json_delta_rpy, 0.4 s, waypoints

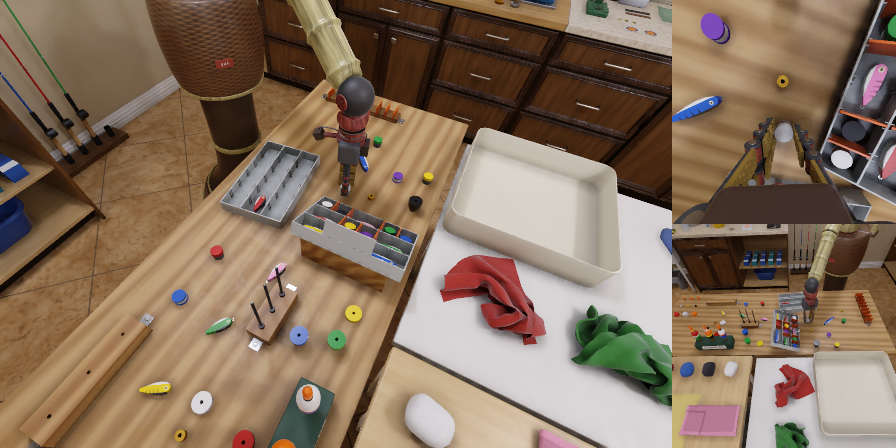R 815 177 39, 0 0 -100, 83 -55 0, 27. Base. Camera 1355 -143 707, -52 29 -81, 43 90 5

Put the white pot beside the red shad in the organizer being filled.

{"arm": {"position": {"x": -8.5, "y": -18.1, "z": 60.0}, "rotation": {"roll": 0.1, "pitch": -0.1, "yaw": -0.5}, "grip": 0.17}}
